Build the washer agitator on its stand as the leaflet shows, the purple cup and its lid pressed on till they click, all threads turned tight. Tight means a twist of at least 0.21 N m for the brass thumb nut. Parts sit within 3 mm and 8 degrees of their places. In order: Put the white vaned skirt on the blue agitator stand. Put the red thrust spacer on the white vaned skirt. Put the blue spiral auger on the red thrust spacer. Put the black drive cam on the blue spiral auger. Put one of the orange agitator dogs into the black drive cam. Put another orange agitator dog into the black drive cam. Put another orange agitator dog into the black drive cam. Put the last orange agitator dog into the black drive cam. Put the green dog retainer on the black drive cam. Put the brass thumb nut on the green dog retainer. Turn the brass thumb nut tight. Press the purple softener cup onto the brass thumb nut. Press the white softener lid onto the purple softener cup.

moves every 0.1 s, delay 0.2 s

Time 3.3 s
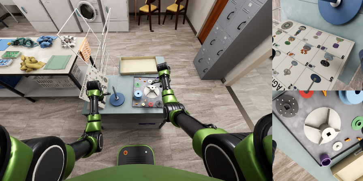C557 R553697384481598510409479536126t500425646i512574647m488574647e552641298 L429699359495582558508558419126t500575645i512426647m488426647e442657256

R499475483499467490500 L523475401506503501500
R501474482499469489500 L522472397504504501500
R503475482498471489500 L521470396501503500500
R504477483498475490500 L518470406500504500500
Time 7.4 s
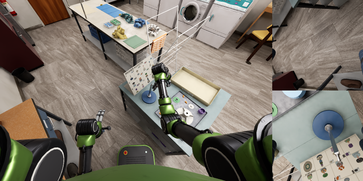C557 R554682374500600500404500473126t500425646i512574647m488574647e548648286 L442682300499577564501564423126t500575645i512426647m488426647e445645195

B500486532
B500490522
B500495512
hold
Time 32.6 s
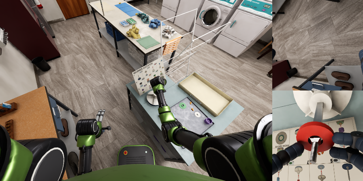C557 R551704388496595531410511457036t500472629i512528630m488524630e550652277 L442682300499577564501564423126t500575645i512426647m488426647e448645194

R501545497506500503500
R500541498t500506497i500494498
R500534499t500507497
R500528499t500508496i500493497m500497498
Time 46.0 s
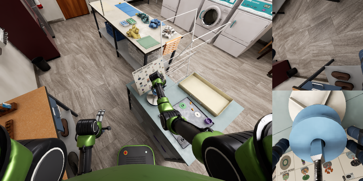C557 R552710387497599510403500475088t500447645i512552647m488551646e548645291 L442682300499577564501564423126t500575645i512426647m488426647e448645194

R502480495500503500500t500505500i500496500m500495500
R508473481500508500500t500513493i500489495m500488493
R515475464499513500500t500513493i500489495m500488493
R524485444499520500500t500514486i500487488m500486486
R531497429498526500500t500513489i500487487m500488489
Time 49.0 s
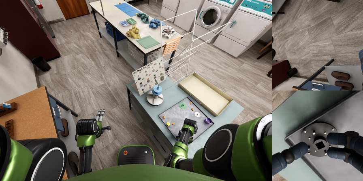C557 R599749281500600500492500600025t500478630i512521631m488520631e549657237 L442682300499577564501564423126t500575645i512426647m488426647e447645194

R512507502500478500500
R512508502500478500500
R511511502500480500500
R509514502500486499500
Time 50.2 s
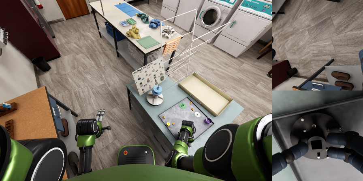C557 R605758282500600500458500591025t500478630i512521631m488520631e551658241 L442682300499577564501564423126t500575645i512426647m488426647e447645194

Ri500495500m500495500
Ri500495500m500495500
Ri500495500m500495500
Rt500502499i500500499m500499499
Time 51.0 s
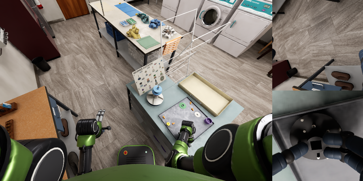C557 R605758282500600500458500591019t500479629i512515631m488515631e552658241 L442682300499577564501564423126t500575645i512426647m488426647e447645194

hold
R500499500t500504499
R500498500
hold
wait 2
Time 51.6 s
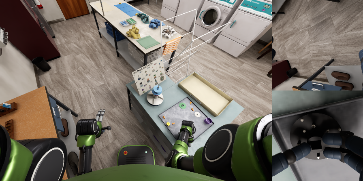C557 R605758282500600500458501591016t500482628i512515631m488515631e551658241 L442682300499577564501564423126t500575645i512426647m488426647e447645194

R500489500500499500500
R499478502500498500500
R495465510500494500500
R490456520500490500500
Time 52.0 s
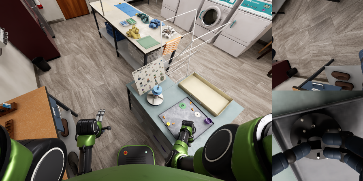C557 R605757282500600500458500591016t500482628i512515631m488514631e551658240 L442682300499577564501564423126t500575645i512426647m488426647e447645194

R483448533500484500500
R476443545500479500500
R472441555500475500500
R468443560500472500500
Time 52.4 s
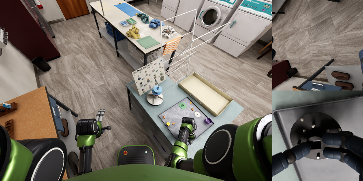C557 R603745287501600500450501587016t500482628i512514631m488514631e549657236 L442682301499577564501564423126t500575645i512426647m488426647e447645194

R467445563500470500500
R466448565500468500500
R465450567500466500500
R464451568500465500500
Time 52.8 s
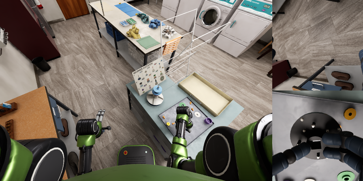C557 R594727305502600500428501569016t500482628i512514631m488514631e552658237 L442682300499577564501564423126t500575645i512426647m488426647e447645194

R463453568500465500500
R463454569500465500500
R463456569500465500500
R463457570500466500500
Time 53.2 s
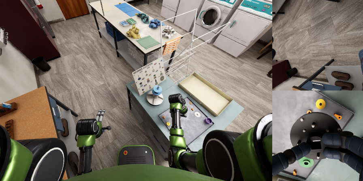C557 R583712326502600500407502538016t500482628i512514631m488514631e555658248 L442682300499577564501564423126t500575645i512426647m488426647e447645194

R463459571500467500500
R463461572500468500500t500505497i500497498
R462463573500469500500
R462466573501472500500
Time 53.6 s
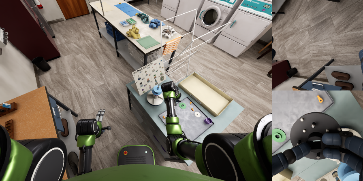C557 R571698348502600500400502501016t500482628i512514631m488514631e554656263 L442682300499577564501564423126t500575645i512426647m488426647e447645194

R463472570501475500500
R465480565501479500500
R472493551501485500500
R480504536501490500500
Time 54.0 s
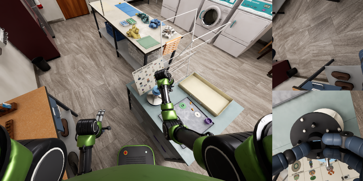C557 R558687374503600500406503467016t500482628i512515631m488515631e550648286 L442682300499577564501564423126t500575645i512426647m488426647e448645194

R489507519
R495505508
R499502502501499501500
hold
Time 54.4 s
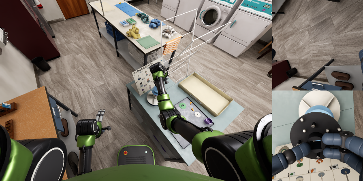C557 R552687385503600501410503456016t500482628i512515631m488515631e548644292 L442682300499577564502564423126t500575645i512426647m488426647e448645193

hold
hold
R500502498501500500500
R500506498
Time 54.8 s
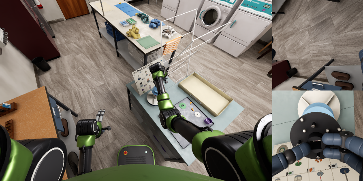C557 R552688387502600501410502456016t500482628i512515631m488515631e547644293 L442682300499577564501564423126t500575645i512426647m488426647e448645194

R500513497
R500520498501500500500
R500523498
R500522499
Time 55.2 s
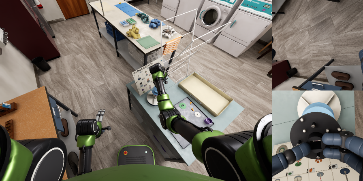C557 R552690386502600502410503456016t500482628i512515631m488515631e548645292 L442682300499577564501564423126t500575645i512426647m488426647e448645193

R500520499
R500519499
R500519499
R500518498
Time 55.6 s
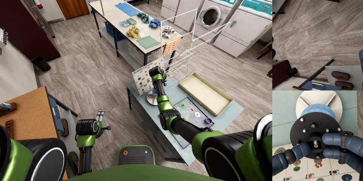C557 R552698386502600502410503456016t500482628i512515631m488515631e548645291 L442682300499577564501564423126t500575645i512426647m488426647e448645193

R500516499
R500513499i500498499m500497498
R500508499t500502499i500499500m500499500
Rt500499500i500501500m500501500
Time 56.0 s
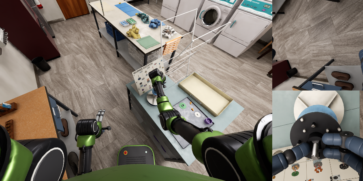C557 R552703386502600502410503456016t500482628i512515631m488515631e548645291 L442682300499577564501564423126t500575645i512426647m488426647e448645193

Rt500497500i500502500m500502500
Rt500496500i500504500m500504500
Rt500496500i500504500m500504500
hold
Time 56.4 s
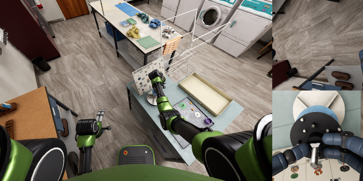C557 R552705386502600503410503456017t500481628i512515631m488515631e548645291 L442682300499577564501564423126t500575645i512426647m488426647e448645194

hold
R500498499t500500501i500503500m500503500
R500494499
R500490499
R500483499t500500501
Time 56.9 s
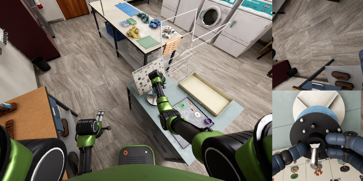C557 R551705386502600503410503456026t500477628i512520631m488520631e548645291 L442682300499577564501564423126t500575645i512426647m488426647e448645193

R500480499
R500482499
hold
hold
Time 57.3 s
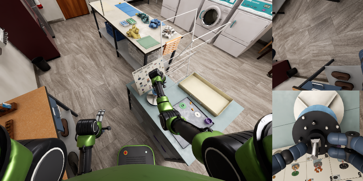C557 R551701386502600503410503456027t500477629i512522631m488521631e548645291 L442682300499577564501564423126t500575645i512426647m488426647e448645193

hold
hold
hold
Rt500493507i500506506m500506506
Rt500477516i500522515m500522515
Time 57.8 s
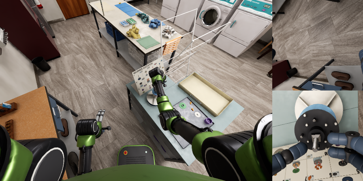C557 R551698386502600503410503456027t500477629i512522631m488522631e548645291 L442682300499577564501564423126t500575645i512426647m488426647e448645193

Rt500459516i500540516m500540516
Rt500459510i500545509m500545509
hold
Rt500487499m500516498
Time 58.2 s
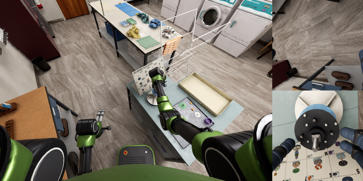C557 R551698386502600503410503456085t500448646i512550647m488550648e548645291 L442682300499577564501564423126t500575645i512426647m488426647e448645194

Rt500493498i500505499
hold
R501498498t500498499
R502491496
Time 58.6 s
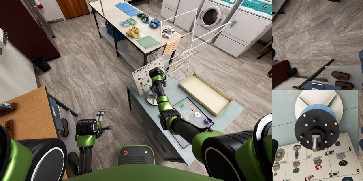C557 R551698386502600503410503456126t500427646i512573647m488573647e548645291 L442682300499577564501564423126t500575645i512426647m488426647e448645193

R505485492t500504500i500496500m500496500
R513489479499499500500t500512500i500488500m500488500
R522500464498497500500t500512500i500488500
R532515447496495500500t500511500i500489500m500490500
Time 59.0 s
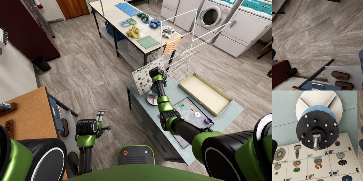C557 R553695384502600503410503456121t500430646i512569647m488569647e548646289 L442682300499577564501564423126t500575645i512426647m488426647e448645193

R538526437496494500500t500511500i500489500m500490500
R542535432495493500500t500511500i500489500m500489500
R542540431494493500500t500511500i500489500m500490500
R542543432494492500500t500511500i500489500m500490500
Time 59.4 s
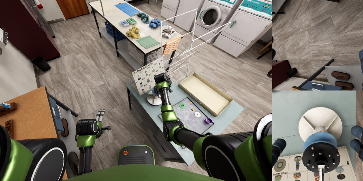C557 R562700370502600499413501451096t500443646i512556647m488557647e552652278 L442682300499577564501564423126t500575645i512426647m488426647e448645193

R541545433493492500500t500511500i500489500m500489500
R540548434494492499500t500511500i500489500m500489500
R539550434494492499500t500511500i500489500m500489500
R538553435494492499500t500512500i500488500m500488500
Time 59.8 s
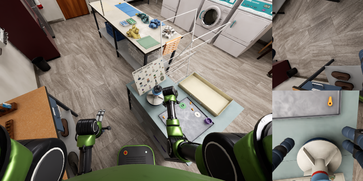C557 R575714349502600493417497444070t500456646i512543647m488544647e555657259 L442682300499577564501564423126t500575645i512426647m488426647e447645194

R537555438494492499500t500512500i500488500m500488500
R533556444495493499500t500511500i500488500m500487500
R529555452496495499500t500506500i500494500m500494500
R521549464497496499500t500504500i500495500m500494500
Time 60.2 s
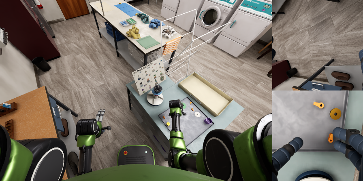C557 R587731329503599486422494437043t500470646i512530647m488531647e555658244 L442682300499577564501564423126t500575645i512426647m488426647e447645194

R513540477t500505499i500496499m500496499
R506526487t500501500i500498500m500498500
R503514494
R501505498
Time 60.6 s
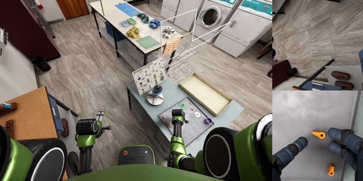C557 R594747318505598483425492434029t500477645i512523647m488524647e553658240 L442682300499577564501564423126t500575645i512426647m488426647e447645194

Rt500499500
hold
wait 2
R499503498505502502500
R498508496510503505500
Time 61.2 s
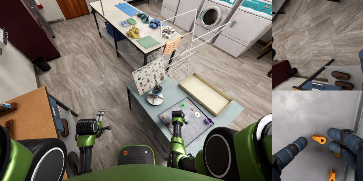C557 R594748317505598483425493434031t500476646i512523647m488524647e553658240 L442682300499577564501564423126t500575645i512426647m488426647e447645194

R497513495513505506500
R497516496513504506500
R497517498510503504500
R497518500
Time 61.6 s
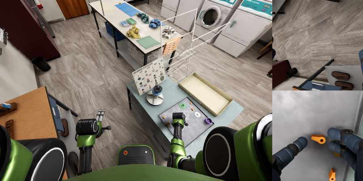C557 R594751317500600492423495436031t500475646i512523647m488524647e552657237 L442682300499577564501564423126t500575645i512426647m488426647e447645194

R498516501
R499513501
hold
R500504500
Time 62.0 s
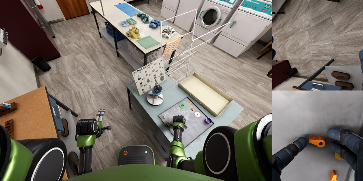C557 R593756317497600499422497437031t500475646i512523647m488524647e551658237 L442682301499577564501564423126t500575645i512426647m488426647e447645194

hold
Rt500505500i500495500m500495500
Ri500494500m500494500
Rt500505500i500494500m500494500
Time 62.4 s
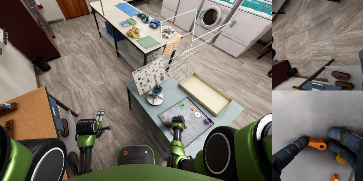C557 R593758317497600499422497437031t500476646i512523647m488524647e552658238 L442682300499577564501564423126t500575645i512426647m488426647e447645194

Ri500498500
Rt500504499i500498499m500496499
Rt500505498i500498499m500496498
Rt500507498i500496499m500494498
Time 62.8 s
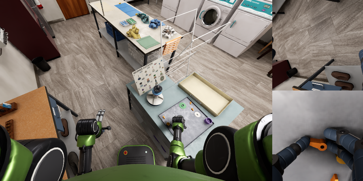C557 R593758317497600499422497437022t500480646i512518647m488520648e552658238 L442682300499577564501564423126t500575645i512426647m488426647e447645194

Rt500506498m500493498
Ri500497499
Rt500504499m500492498
hold
